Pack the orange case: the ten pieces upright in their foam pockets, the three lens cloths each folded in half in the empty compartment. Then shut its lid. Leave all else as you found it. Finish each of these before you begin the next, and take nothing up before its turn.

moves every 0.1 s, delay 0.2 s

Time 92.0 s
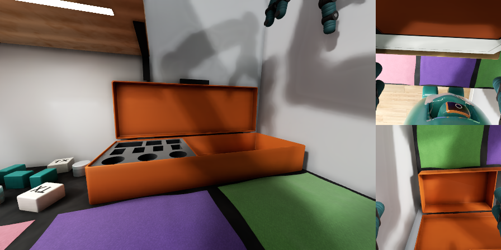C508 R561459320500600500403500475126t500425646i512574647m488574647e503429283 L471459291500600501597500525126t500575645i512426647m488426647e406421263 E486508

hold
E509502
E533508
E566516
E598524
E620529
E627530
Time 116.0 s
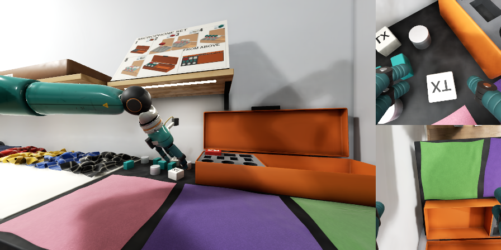C500 R599462281500600500403500526126t500425646i512574647m488574647e530433277 L492533359537578551568515428068t500543646i512458647m488458647e399488309 E515500

L500508500t500495500i500505500m500505500
L501510499t500495500i500505500m500505500
L501511499t500497499i500502499m500503499
L501511500t500493499i500506499m500506499
L500509500t500498500i500502500m500502500
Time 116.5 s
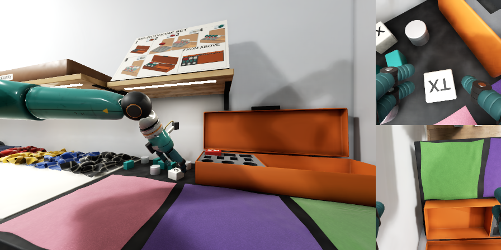C500 R599462281500600500403500526126t500425646i512574647m488574647e530433277 L492538358537578551568515428054t500536646i512465647m488465647e399490309 E515500

L500506500t500500501i500500501
L500503500t500502500
Li500499500m500499500
hold
hold
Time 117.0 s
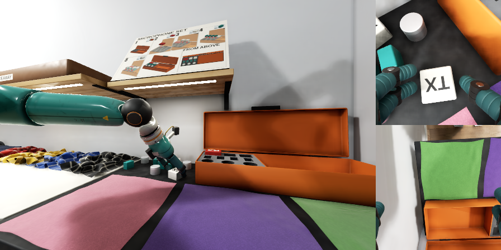C500 R599462281500600500403500526126t500425646i512574647m488574647e530433277 L492541358537578551568515428051t500535645i512466647m488466647e399492309 E515500

Lt500493500m500506500
Lt500497502m500503501
Lt500497502m500503501
Lt500496502m500503501
Lt500495501m500503501
Lt500494500m500503501
Lt500493500m500503501
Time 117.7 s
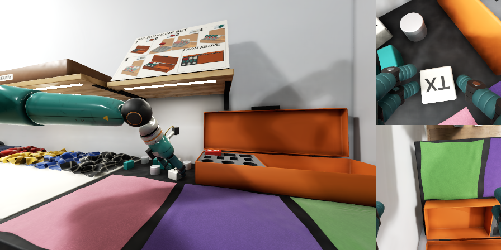C500 R599462281500600500403500526126t500425646i512574647m488574647e530433277 L492541358537578551568515428043t500529647i512466647m488471648e399492309 E515500

Lt500493500m500504501
Lt500493500
Lt500492499m500504501
Lt500492498m500505500
Lm500507499
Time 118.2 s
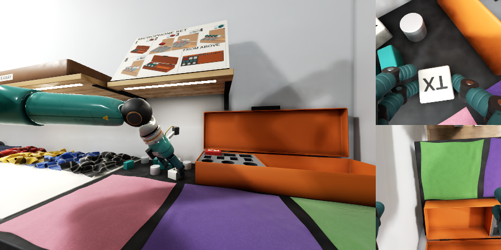C500 R599462281500600500403500526126t500425646i512574647m488574647e530433277 L492541358537578551568515428037t500523648i512466647m488471650e399492309 E515500

L500499500t500494499m500508499
L500493500
L500484501
L500475500
L502471500500499500500
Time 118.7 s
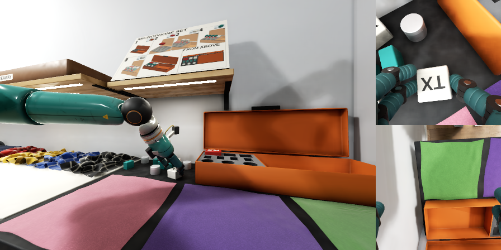C500 R599462281500600500403500526126t500425646i512574647m488574647e530433277 L492538358537578551568515428036t500521648i512466647m488469650e399490309 E515500

L509471503500495500500
L517474505500491501500e526493517
L526480506500489501500e536497521
L530486506500489500500
L532492503500491500500
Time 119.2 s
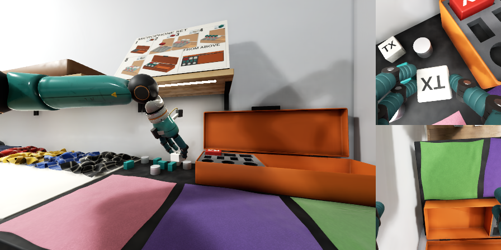C500 R599462281500600500403500526126t500425646i512574647m488574647e530433277 L497524360531578554574516435036t500521648i512466647m488469651e409486316 E515500

L532496501501493500500
L532497499501494500500
L534497498501495500500
L535498498500495501500
L535498498500494500500
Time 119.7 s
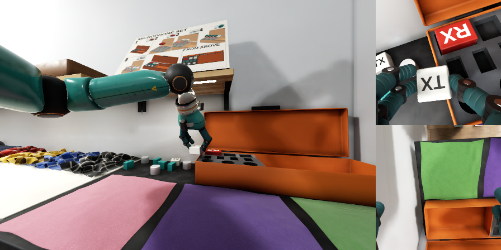C500 R599462281500600500403500526126t500425646i512574647m488574647e530433277 L515520361523578559583515447036t500521648i512466647m488469651e431488323 E515500

L535499499501494500500
L534499500501494500500
L534500500500496500500
L534500501500498500500
L534501502501498500500
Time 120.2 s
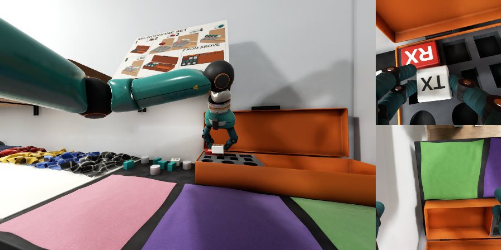C500 R599462281500600500403500526126t500425646i512574647m488574647e530433277 L534520361516578561589516457036t500521648i512466647m488469651e454487324 E515500

L534502503501498500500
L531503506
L527504510500499499500
L521504511
L514503511
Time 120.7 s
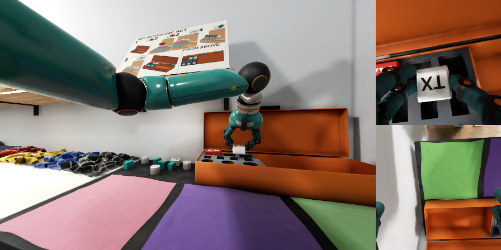C500 R599462281500600500403500526126t500425646i512574647m488574647e530433277 L552521363514578561590516460036t500521648i512466647m488469651e472486321 E515500

L507502507501500500500
hold
hold
hold
L500501500
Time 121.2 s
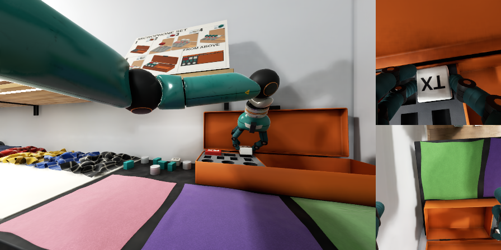C500 R599462281500600500403500526126t500425646i512574647m488574647e530433277 L557523367514578562590516460036t500521648i512466647m488469651e477485319 E515500

L501502500499500502500
L501504500499500503500
L501505499500500503500
L500505500
L500505500
L500505500
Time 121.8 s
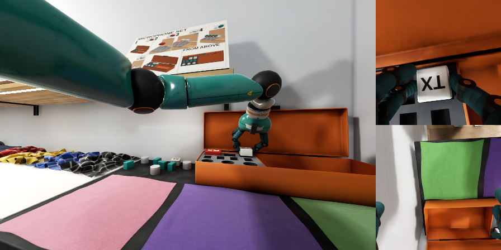C500 R599462281500600500403500526126t500425646i512574647m488574647e530433277 L558525367511578561590519460036t500521648i512466647m488469651e479485318 E515500

L500503500
L500501500
hold
hold
Lt500497499m500504499
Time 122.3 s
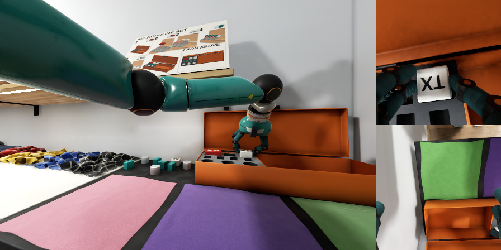C500 R599462281500600500403500526126t500425646i512574647m488574647e530433277 L558526367511578561590519460036t500521648i512466647m488469651e479486318 E515500

Lt500501500m500501500
Lt500502500i500498500m500498500
Lt500503500i500497500m500497500
Lt500504499i500495500m500496499
Lt500509498i500492500m500495498
Lt500515498i500487500m500494497
Lt500512498i500491500m500497497
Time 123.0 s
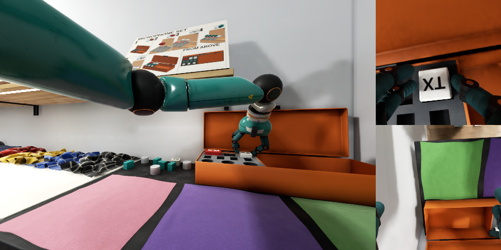C500 R599462281500600500403500526126t500425646i512574647m488574647e530433277 L558526367511578561590519460046t500526648i512462647m488465650e479486318 E515500

Lt500506499i500497500m500500498
Li500503500m500502499
Li500506500
Lt500499500i500507500m500502500
Li500507500
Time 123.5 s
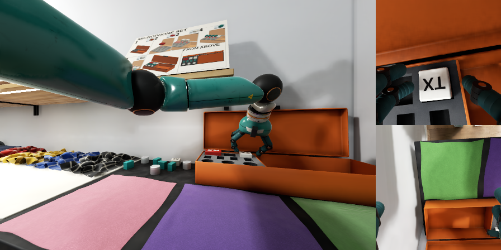C500 R599462281500600500403500526126t500425646i512574647m488574647e530433277 L558526367511578561590519460060t500537646i512456647m488463647e479486318 E515500

Li500506500
hold
Li500503500
hold
hold
L500493498
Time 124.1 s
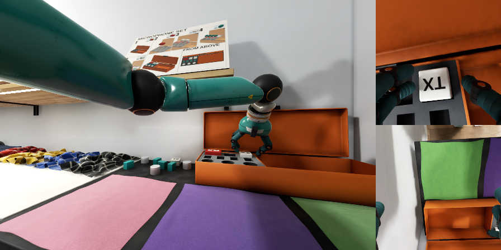C500 R599462281500600500403500526126t500425646i512574647m488574647e530433277 L558526367511578561590519460055t500536646i512465647m488465647e479486318 E515500

L497485496500499499500
L486484491502496496500
L475488488503492494500
L468493492503492494500
L466497499503493495500
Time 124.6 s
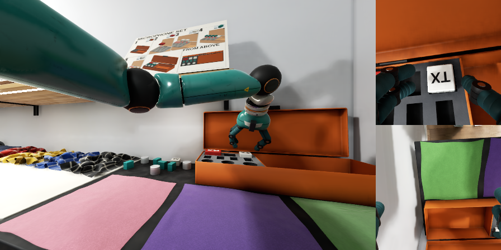C500 R599462281500600500403500526126t500425646i512574647m488574647e530433277 L552520363511576564593515466054t500536646i512465647m488465647e472485321 E515500

L465500505502495497500
L465501509500496499500
L465500510499497500500
L465500510500497501500
L464500510500497501500
